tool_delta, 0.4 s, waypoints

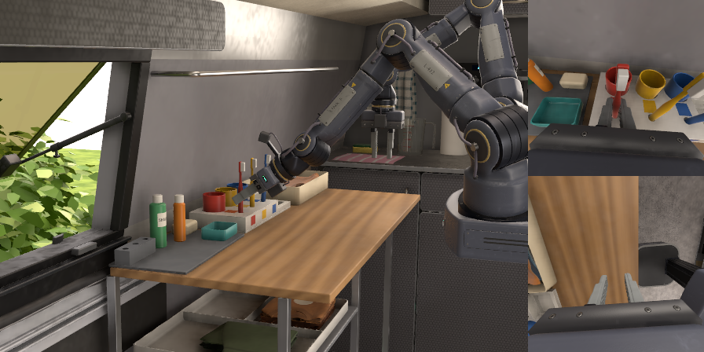R 329 258 1984, 0 100 0, 94 0 -35, 30. L -58 334 1724, -76 58 28, 35 0 94, 11. Base. Camera 1239, 0 16 99, 100 0 0

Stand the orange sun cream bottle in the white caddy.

R500500500500500500500 L500500500500500500515 B500500500
